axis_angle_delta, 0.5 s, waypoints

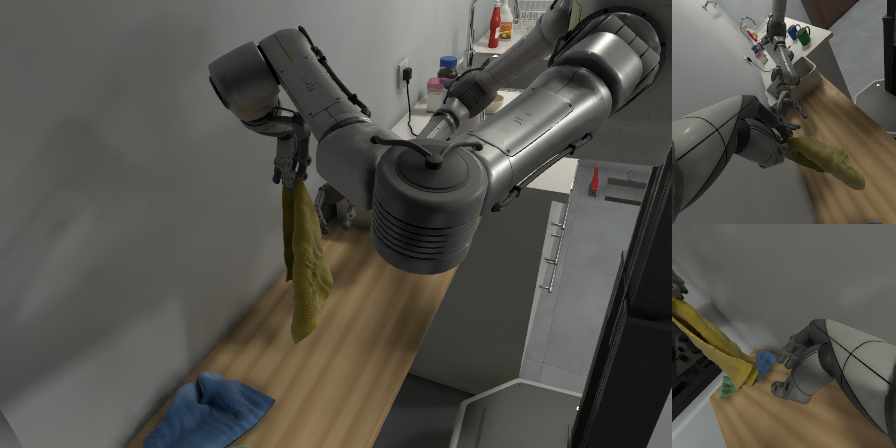R 539 151 210, -27 87 -41, 96 30 -1, 30, tips 15 28 134, 25 74 135, 6 74 135, -11 74 131. L 537 323 403, 11 3 -99, 2 100 4, 0, tips 18 -48 133, 28 -58 135, 5 -57 136, -11 -51 131. Camera 139 1014 818, 35 -77 -54, -92 -38 -6

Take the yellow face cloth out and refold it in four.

right position: 0.1 0.2 0.2; rotation: 0.50 -0.46 0.73 0.6; gripper: 3.0; thumb: 0.0 0.0 0.0; middle: 0.0 0.0 0.0; ring: 0.0 0.0 0.0
left position: -0.2 0.2 0.0; rotation: -0.01 0.01 -1.00 11.3; thumb: 0.3 -2.7 -1.5; index: -0.7 1.7 -0.8; middle: 0.1 1.0 -0.5; ring: 0.0 0.0 0.0
